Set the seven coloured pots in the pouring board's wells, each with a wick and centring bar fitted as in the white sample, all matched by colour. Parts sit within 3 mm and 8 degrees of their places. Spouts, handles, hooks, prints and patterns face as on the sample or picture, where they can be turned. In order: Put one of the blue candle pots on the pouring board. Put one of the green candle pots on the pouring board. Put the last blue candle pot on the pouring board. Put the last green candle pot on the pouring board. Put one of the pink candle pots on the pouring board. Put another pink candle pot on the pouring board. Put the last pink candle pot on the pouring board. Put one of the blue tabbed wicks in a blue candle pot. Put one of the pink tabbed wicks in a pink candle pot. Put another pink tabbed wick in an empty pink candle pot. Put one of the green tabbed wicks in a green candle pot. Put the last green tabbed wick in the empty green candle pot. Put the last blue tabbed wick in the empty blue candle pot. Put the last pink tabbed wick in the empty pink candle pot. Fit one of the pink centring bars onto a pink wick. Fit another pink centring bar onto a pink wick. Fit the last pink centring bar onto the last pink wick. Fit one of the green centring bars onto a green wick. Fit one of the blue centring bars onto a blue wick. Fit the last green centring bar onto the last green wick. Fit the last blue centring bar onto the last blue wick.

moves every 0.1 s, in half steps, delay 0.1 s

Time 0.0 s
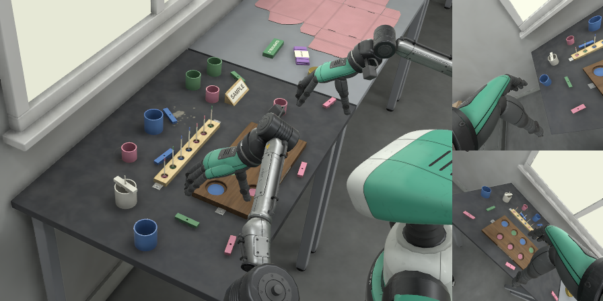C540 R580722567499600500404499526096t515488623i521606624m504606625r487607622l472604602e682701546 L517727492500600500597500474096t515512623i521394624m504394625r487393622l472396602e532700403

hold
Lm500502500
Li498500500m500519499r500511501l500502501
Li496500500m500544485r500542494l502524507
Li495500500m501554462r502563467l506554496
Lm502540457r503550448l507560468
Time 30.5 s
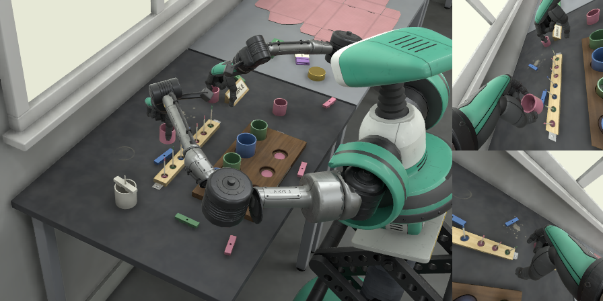C540 R517767638500600500424500565042t515507624i515585626m506544574r490541566l478540559e610738661 L489758579499600501510501401024t515481624i515429625m506457566r490459559l479459553e521723478

R480532632501516502500 L635516451499528498500e524510427
R481542622503514501500 L634520449498528497500m500499498r499499498l500499498e526510433
R484548608503512501500l501499500 L632522450498528497500e526512440
R490546573500508500500 L632526453501528497500e527510447
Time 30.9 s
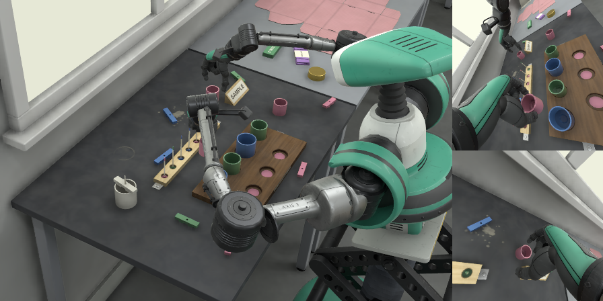C540 R513774664501600500431500572042t515507624i515585626m506544574r490541566l478539559e614739662 L516761569499600500491500400024t515481624i515429625m506456563r490458556l478458551e527725464

R494536539 L628532455501528497500
R496520512501502502500 L613548458499526498500
L593562464499524498500
R499502498 L560560478499516498500
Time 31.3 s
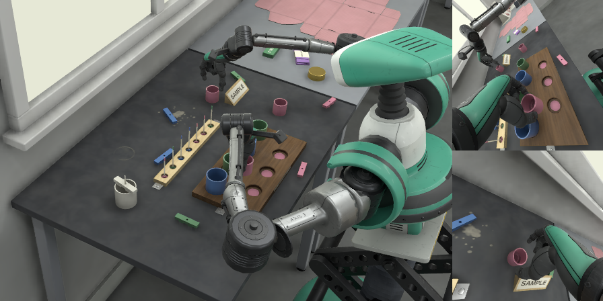C540 R512779669500600500432500574042t515507624i515585626m506544574r490541566l479539559e614741662 L539771561498600500474500404024t515481624i515429625m506456563r490458556l478458551e532728455

L530546490
L509526496
hold
L500500500
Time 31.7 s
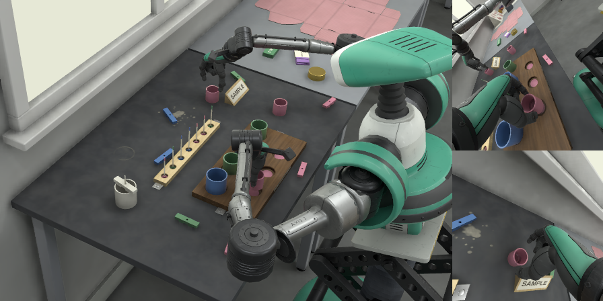C540 R512779669500600500432500574042t515507624i515585626m506544574r490541566l479539559e614741662 L543777560499600500471500404024t515481624i515429625m506456563r490458556l478458551e533730454

hold
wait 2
R502514496 L500508500499500498500
R503530493502500499500 L498518501
R504536495 L498526501501500497500
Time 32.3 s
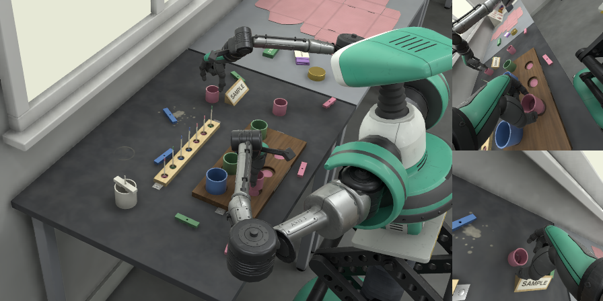C540 R513781669500600501432500574042t515507624i515585626m506544574r490541566l479539559e614742662 L543778560500600500471500404024t515481624i515429625m506456563r490458556l478458551e533731454

R501528497 L497526499501500497500
R500516500 L499520498
L500514500
hold
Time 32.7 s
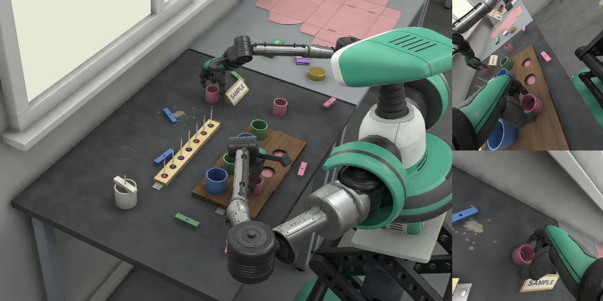C540 R513786668501600501432500573042t515507624i515585626m506544574r490541566l479539559e614744662 L542783560501600500471500404024t515481624i515429625m506456563r490458556l478458551e533732455

L500502500
hold
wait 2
Rt500505500i500495500 Lt500494499i500506499
Rt500510500i500489500 Lt499500500i500501500
